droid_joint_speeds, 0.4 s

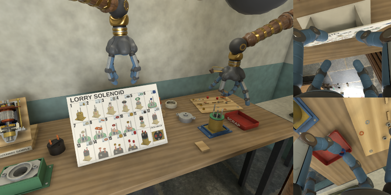R joints 47 89 -120 125 -109 66 -17, 506 -176 141, 0 0 -100, 16 -99 0, 11, tips 0 -15 163, 132 0 169, 0 15 163, -122 0 174. L joints 81 98 -98 125 -88 79 -14, 519 425 328, -1 0 -100, 54 -84 0, 86, tips 0 52 179, 53 0 179, 0 -53 179, -53 0 179. Torso joints 455. Base. Camera -191 553 569, 86 -28 -43, -32 -95 -3

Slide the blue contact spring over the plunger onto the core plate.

[-0.41, -0.12, 0.16, 0.25, -0.06, 0.29, 0.87, 1.00, 0.000, 0.000, 0.000, 0.000, 0.000, 0.000, 0.000, 0.000, 0.000, 0.000, 0.000, 0.000, 0.00, 0.00, 0.00, 0.00, 0.00, 0.00, 0.00, 0.56, 0.000, 0.000, 0.000, 0.000, 0.000, 0.000, 0.000, 0.000, 0.000, 0.000, 0.000, 0.000, 0.000, 0.000, 0.000, 0.000]
